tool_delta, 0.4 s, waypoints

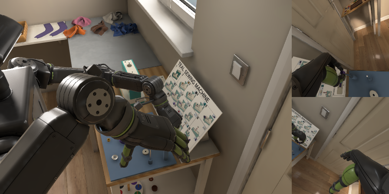R 7 419 312, 0 100 0, 96 0 29, 96, tips 15 -12 123, 21 106 124, 4 106 125, -13 107 122, -28 104 102. L 79 770 666, -3 100 0, -73 -2 68, 3, tips 15 -32 124, 16 -56 125, 7 -44 67, -9 -40 59, -21 -40 54. Base. Camera 930, -1 64 77, 100 1 0

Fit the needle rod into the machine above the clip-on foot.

R500500500 L501501449500500500497t502484495i503516493m500500497r499499498l500499498 B500500500
